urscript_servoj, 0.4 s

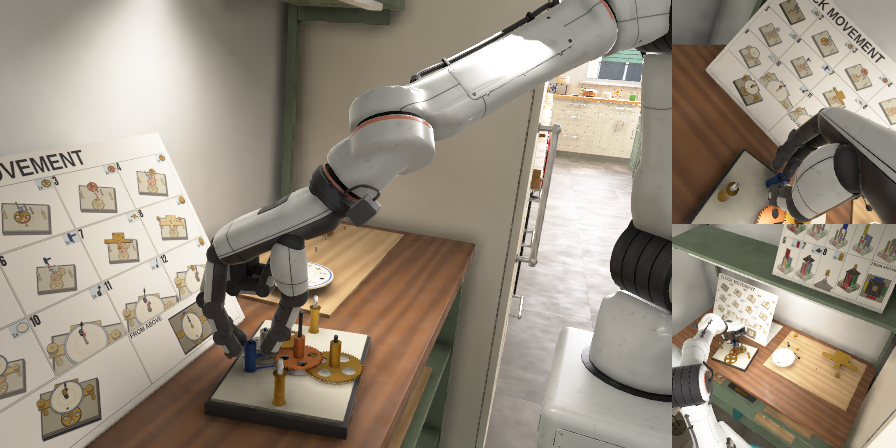R joints -48 8 109 -46 39 44, 517 424 62, 3 -2 -100, 95 32 2, 19, tips 21 46 177, 34 87 178, 9 87 178, -14 57 94, -30 55 84. Torso joints 392. Camera 186 929 390, 40 -87 -29, -90 -44 7
servoj([-0.8380, 0.1372, 1.9028, -0.8045, 0.6741, 0.7730])
rq_move(219)
set_thumb([0.021, 0.046, 0.177])
set_index([0.034, 0.087, 0.178])
set_middle([0.009, 0.087, 0.178])
set_ring([-0.014, 0.057, 0.094])
set_little([-0.030, 0.055, 0.084])
set_torso([0.392])

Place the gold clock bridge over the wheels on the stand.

servoj([-0.8357, 0.0889, 1.8365, -0.7464, 0.7848, 0.6317])
rq_move(215)
set_thumb([0.021, 0.044, 0.177])
set_index([0.034, 0.089, 0.178])
set_ring([-0.014, 0.058, 0.093])
